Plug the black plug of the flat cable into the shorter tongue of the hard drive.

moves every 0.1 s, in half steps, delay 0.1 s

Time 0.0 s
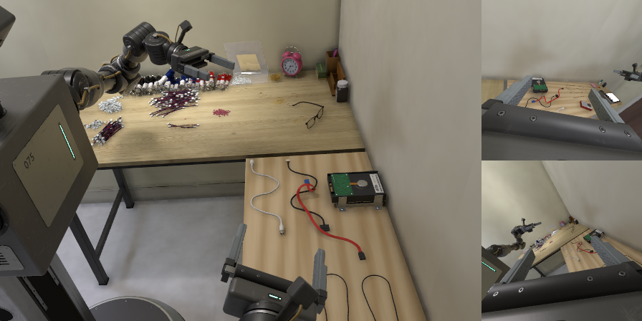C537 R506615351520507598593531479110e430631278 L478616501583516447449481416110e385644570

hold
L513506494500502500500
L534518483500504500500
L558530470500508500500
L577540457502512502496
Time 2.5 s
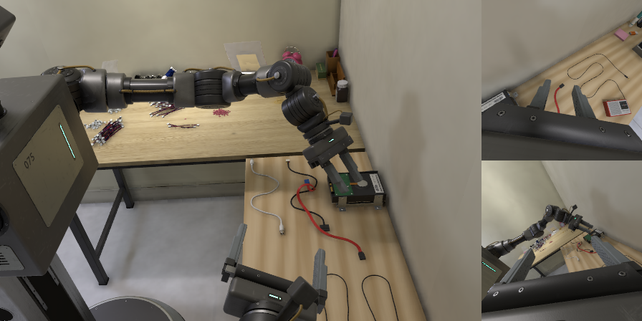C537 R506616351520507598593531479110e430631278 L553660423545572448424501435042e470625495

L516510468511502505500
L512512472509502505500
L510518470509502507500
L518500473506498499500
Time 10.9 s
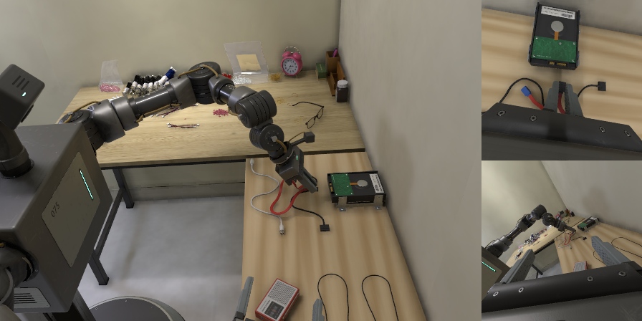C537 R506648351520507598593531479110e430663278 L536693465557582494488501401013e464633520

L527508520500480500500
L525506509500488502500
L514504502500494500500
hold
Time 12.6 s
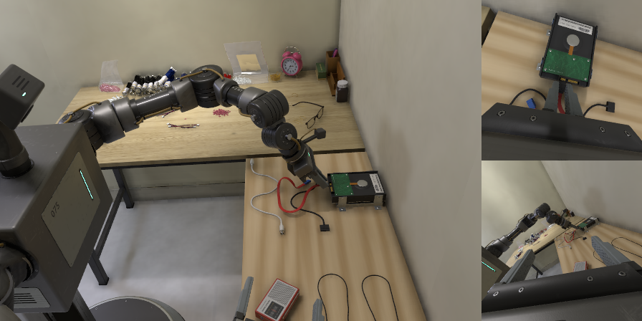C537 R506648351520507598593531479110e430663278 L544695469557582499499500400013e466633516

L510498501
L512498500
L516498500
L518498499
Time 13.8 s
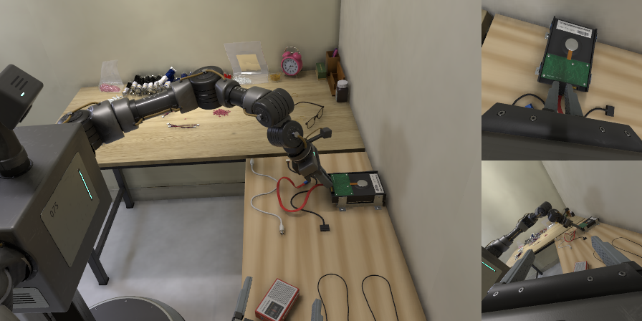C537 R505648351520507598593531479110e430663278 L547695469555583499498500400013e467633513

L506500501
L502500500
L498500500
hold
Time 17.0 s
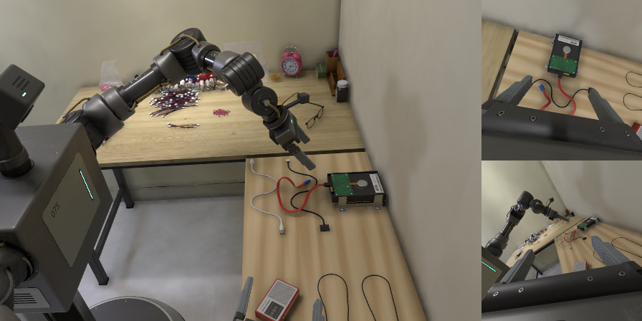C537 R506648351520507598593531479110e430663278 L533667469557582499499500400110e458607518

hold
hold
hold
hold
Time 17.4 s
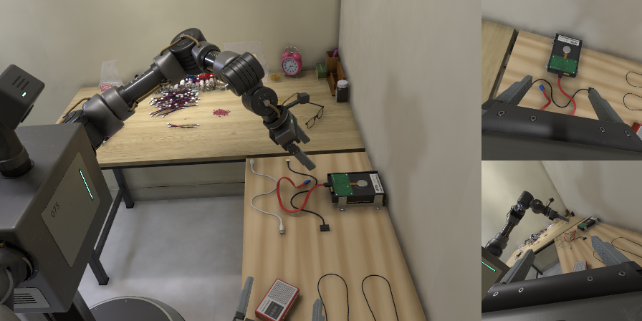C537 R506648351520507598593531479110e430663278 L533667469557582499499500400110e458607518

hold
hold
hold
hold
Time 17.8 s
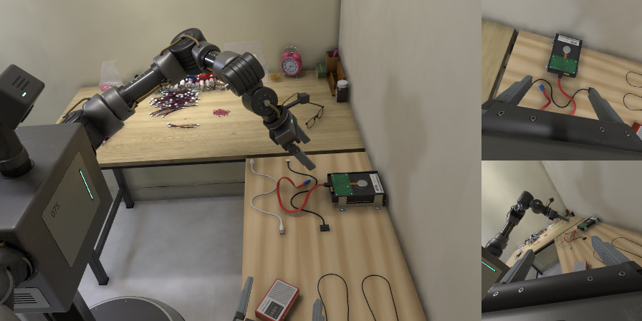C537 R506648351520507598593531479110e430663278 L533667469557582499499500400110e458607518

done
